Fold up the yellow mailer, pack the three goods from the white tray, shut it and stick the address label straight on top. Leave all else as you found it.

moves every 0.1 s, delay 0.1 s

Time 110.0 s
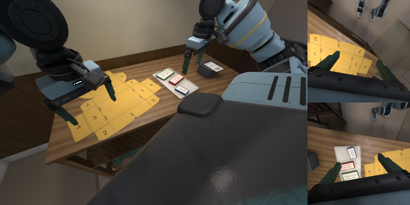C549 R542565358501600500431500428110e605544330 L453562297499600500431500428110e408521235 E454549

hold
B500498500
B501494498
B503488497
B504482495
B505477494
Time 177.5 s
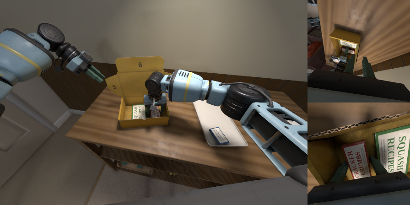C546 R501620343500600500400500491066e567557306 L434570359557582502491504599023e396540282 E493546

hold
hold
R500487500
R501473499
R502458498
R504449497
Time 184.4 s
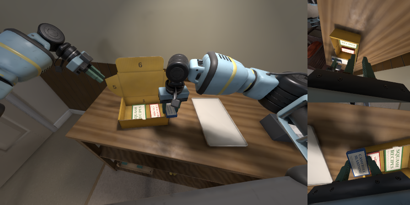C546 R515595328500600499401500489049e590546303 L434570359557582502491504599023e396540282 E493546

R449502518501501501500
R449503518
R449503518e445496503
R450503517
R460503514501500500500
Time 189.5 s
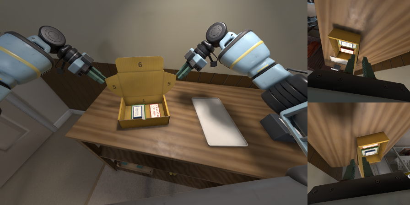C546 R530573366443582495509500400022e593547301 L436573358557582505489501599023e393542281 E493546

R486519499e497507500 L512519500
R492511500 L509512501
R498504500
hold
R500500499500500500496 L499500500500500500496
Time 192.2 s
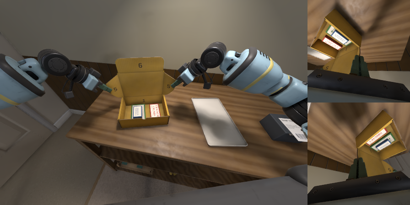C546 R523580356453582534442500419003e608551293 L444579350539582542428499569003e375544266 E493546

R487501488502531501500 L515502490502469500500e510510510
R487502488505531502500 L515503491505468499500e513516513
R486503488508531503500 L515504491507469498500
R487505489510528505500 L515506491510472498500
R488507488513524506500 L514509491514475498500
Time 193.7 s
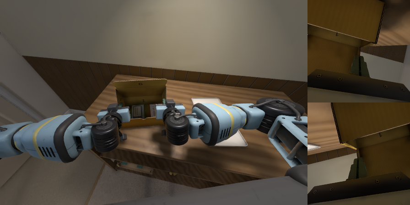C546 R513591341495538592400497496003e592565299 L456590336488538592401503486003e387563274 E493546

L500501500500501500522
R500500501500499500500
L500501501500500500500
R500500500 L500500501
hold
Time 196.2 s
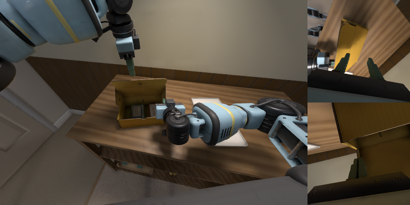C546 R513590341494538592400497495003e592565299 L477553347502599511485489598053e423517287 E493546

hold
hold
hold
R500500500500500501490 L499505489500499500500
L499511479
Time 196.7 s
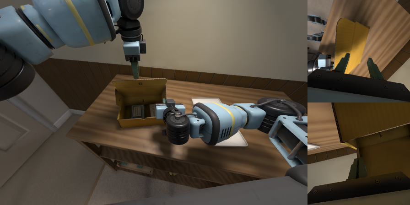C546 R513590341494538592400498495003e592565299 L479555348499600509491491599053e428518289 E493546

L499513480
L500513486
L501516489
L500519491
L499521494
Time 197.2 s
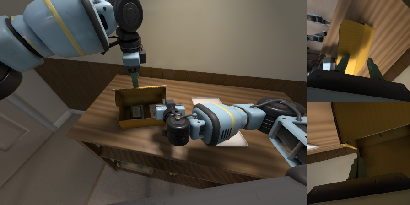C546 R513591341493537593400497494002e592565298 L479561339499600509490491599053e420520288 E493546

L499522497e494507500
L499521500
L499519502500500500495
L498519503
L498517506500500501494
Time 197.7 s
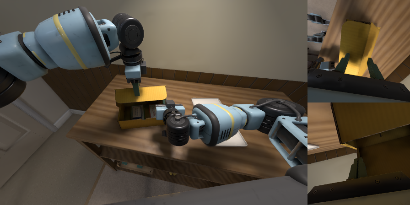C546 R513591341493537593400497494002e592566299 L480571338500600509490491599048e417525289 E493546

L499516507
L499515508500501500493
L499514509
R500499501 L499513507
L499510505
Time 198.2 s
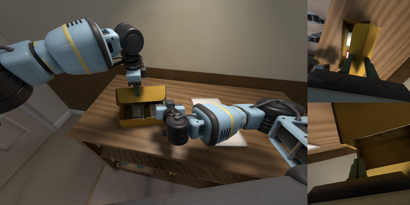C546 R513591341494537593400498495002e592565299 L479576342499600509490491599036e419528290 E493546

R500499501500500501522 L499508503
hold
hold
R499501500
R500501498
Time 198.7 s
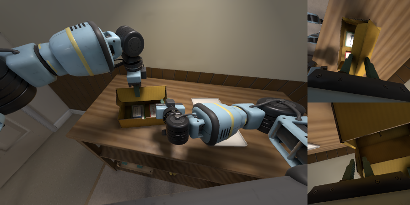C546 R513591342494537593400497495024e592565299 L479577343499600509490491599036e419529290 E493546

R503501487499497499500
R506501476498492497500
R510502479497483493500
R514503487496474489500e551475478
R514504495495470488500e554468472
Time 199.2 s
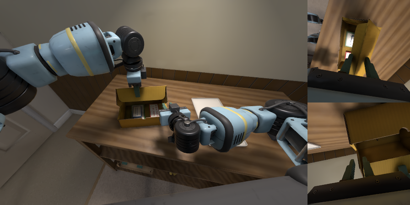C546 R516591334484541590402502481024e600564295 L479577343500600509491491599036e419529290 E493546

R511506501495470488500e547469470
R508506509495470488500
R506506515494471488500
R505504516495474490500
R504503514496477491500
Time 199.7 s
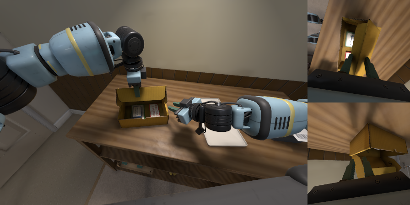C546 R521594336450556566429517432024e622547282 L479577343499600509490491599036e419529290 E493546

R504504513496479492500e493461505
R503503511497483493500
R504501510498487494500e489472506 Le500500500
R504502508498488494500e491484505
R503503508498488495500e494497505
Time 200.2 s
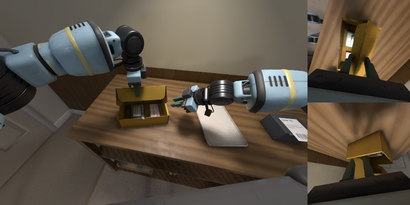C546 R524595343438567540462520410024e618529284 L479577342499600509490491599036e419529290 E493546

R502504509497486494500e493510508
R501504514495483492500e491519512 Le500502500
R500505516494481490500e482519518
R497505519493482489500e470509524
R490506524490485488500
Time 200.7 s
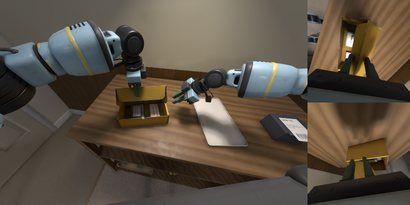C546 R524596349439577519489516402024e613534289 L479577342499600509490491599036e419528290 E493546

R485508526489489487500
R483510519492493490500
R484511510496497494500
R490514504
R497515502
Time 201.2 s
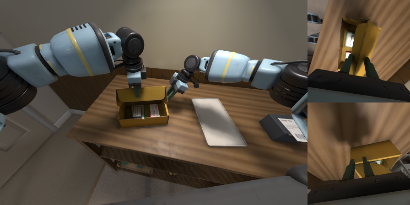C546 R517602359452588495510500401024e590538303 L479578343499600509490491599036e419529290 E493546

R501511501
hold
R501511500500500498500
hold
L500502501500500500505
L501506499
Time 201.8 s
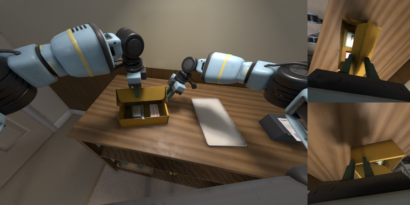C546 R516603360452587495510500401024e589540304 L479578343499600509490491599036e419529290 E493546

L502512497499500500513
L502517494
L502520492500500500512
L501523492
L501524495499500500513
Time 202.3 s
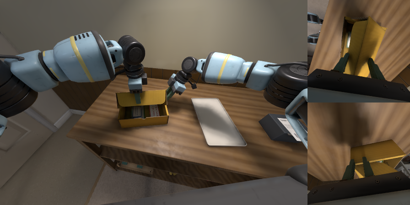C546 R516603360451587495510500401024e589540304 L479584340499600509490491599062e417532291 E493546

L500524498
L500523501499500500513
L499522502
L499520504e501506501
Re498499501 L499515504
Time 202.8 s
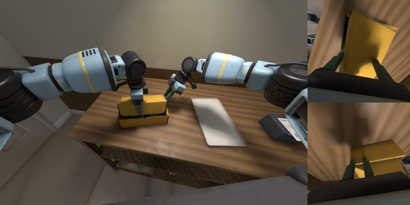C546 R516603360451587495510500401024e589540304 L480594338499600510490490599088e416537291 E493546

hold
hold
L500505496498500500522
L500506491
L500512494
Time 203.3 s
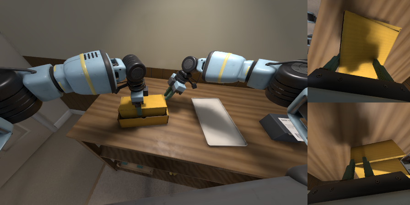C546 R516602359451587495510500401024e589538303 L480596338499600510491490599094e416537291 E493546

L500517499
L500522500
L500521501
L500514501
hold
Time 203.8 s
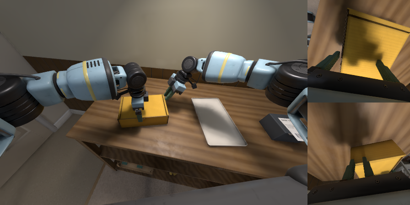C546 R516602360452587496510501400024e589538304 L480602336499599512490488599110e415540291 E493546

L499513500
hold
L499512500
R500504500e502516499 L500505501496500499500e501514500
R500493501500500498500e503525496 L500495501e502518497
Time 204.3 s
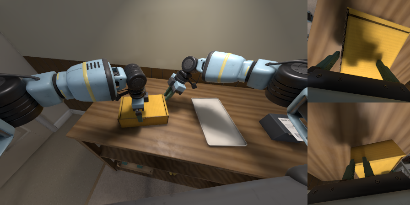C546 R516602360451587496510501400024e589538304 L480602336498599513490487599110e415540291 E493546

R500480502501500499500e499519494 L500482502e505512495
R501469502e495510493 L500472501498501500500e507503493
R501472499e492507493 L499473499500500500500e507499493
R500478500e490502493 L500478500500500500500e507496492
R500486501e488500492 L500484500e509497491
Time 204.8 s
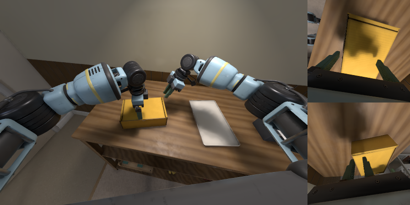C546 R515601365453588496510501401024e586558305 L479602341499599511490489599110e417556292 E493546

R499491500e485501491 L500490500499500500500e510499489
R500500499499501500500e484506490 L500499499499500500500e510505489
R500507499e489509494 L500505498499500500500e507509494
L500505499
R500501500
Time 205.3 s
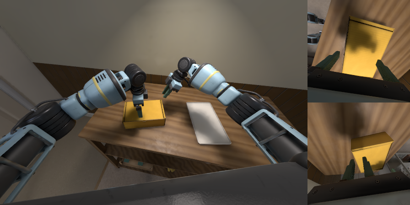C546 R515609370453588495510500400024e579569307 L479609347499600509491491599110e420566294 E493546

hold
hold
R507501496501501497500 L499499501499495500500
R519502491503504494500 L498498502499488499500
R534504483506507490500 L498495502499478499500
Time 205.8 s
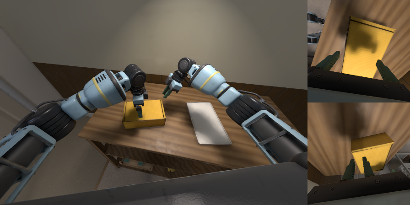C546 R517609368456590497508501400024e584570305 L478608346499600508485492599110e420566293 E493546

R545506477508510486503 L497494502499471499495
R551507473510512484500 L497493503499467499500
R552506473510512483500 L496493503499466499475
R552506473509511483500 L495493503498466498500
R552505472509511483500 L496493504498465498464
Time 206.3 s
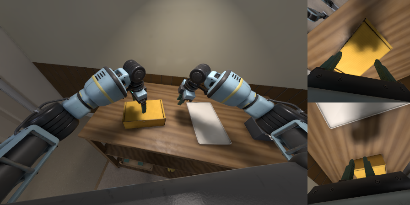C546 R540612357481597517492516402027e604571295 L477605348497600506439494579091e422567294 E493546

R552505472509512483500 L496494504498466499500e500491502
R552504472509512483500 L497493503499466499463e498488503
R553504472509511483500 L496493504499466499500e499493501
R553504472509511483503 L496493503499466498467e501496501
R551504472509512484500 L497494503499471498500e499496501
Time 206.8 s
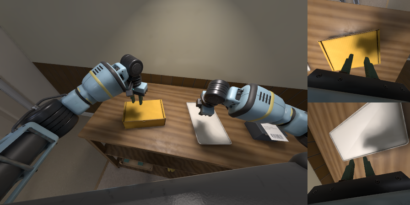C546 R572614339522591536480540411028e626567277 L474601350499600501402498519022e423563295 E493546

R551503471509512484500 L498496502499479499500e500497501
R552503471509512483500 L499499501499488500500
R552502472509512483500 L500498501500495500500
R551503471509511483500
R552502469510512483500
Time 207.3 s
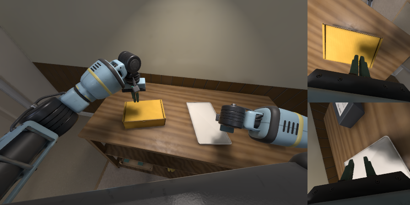C546 R597615325554574541477560423030e634564265 L474599350500600500400500491005e423562295 E493546

R552501469510512483500
R551502470509512483500
R551503472509512483500
R552505475510512483500
R544508484508511485500
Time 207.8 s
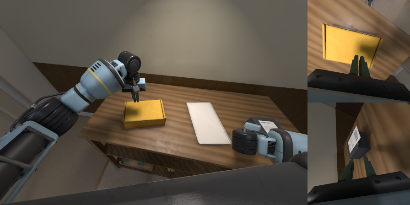C546 R629616307584540536487580442030e640559251 L473599350500600500400500491005e423562295 E493546

R531510496506508489500
R518508502503505493500
R506503502501502497500
hold
hold
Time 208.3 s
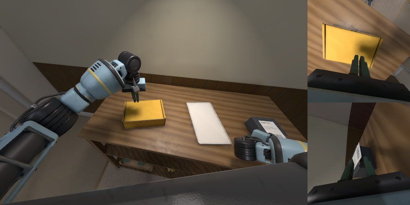C546 R641620305593524529494586450030e640562251 L473599350500600500400500491005e423562295 E493546

R512506502
R523511505500499501500
R524510506
R519507506499499501484
R511499504
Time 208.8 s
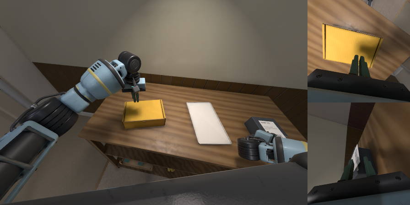C546 R648623306592524530494586450030e640560250 L473599350500600500400500491005e423562295 E493546

R503493501500500500500
R500494500
R500497500
hold
R500500500500500500486
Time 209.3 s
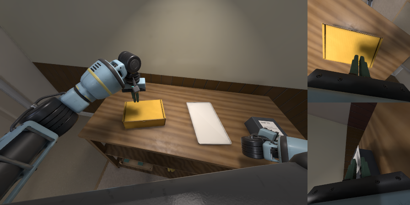C546 R651621307592525530493586449014e641558249 L473599350500600500400500491005e423562295 E493546

hold
hold
hold
hold
hold
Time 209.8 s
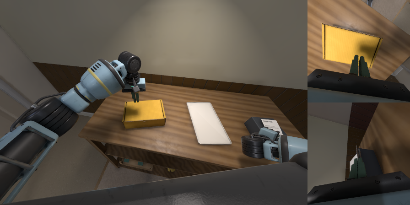C546 R651620308592523531494587451000e641558249 L474600351500600500400500491005e423562295 E493546

R499496498
R498484498
R496465499
R489456499499498500500
R475464505500493500500
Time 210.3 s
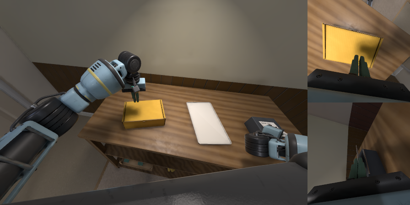C546 R650612307592525531494586450000e642553246 L473599350500600500400500491005e423562295 E493546

R461478511500488500500
R452490515500484500500
R449497516501483499500
R448500516501483499500e493520519
R447500515500482500500e492518519
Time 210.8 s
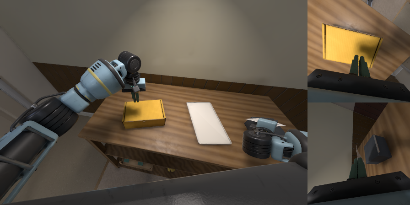C546 R626601314581525553507586450000e641556250 L473599350500600500400500491005e423562295 E493546

R447499516500482500500e491519519
R448500515500483500500e489521520
R448500515501483500500e488520520
R447500514501482500500e486519520
R446500514500482500500
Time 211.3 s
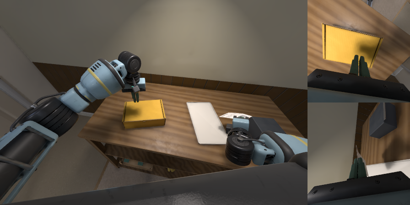C546 R600601321562525575521586454000e636565259 L473599350500600500400500491005e423562295 E493546

R447500514500483500500
R446499514501483500500
R447500513501482500500
R447500513500482500500e482511520
R446500513500482500500e481509521
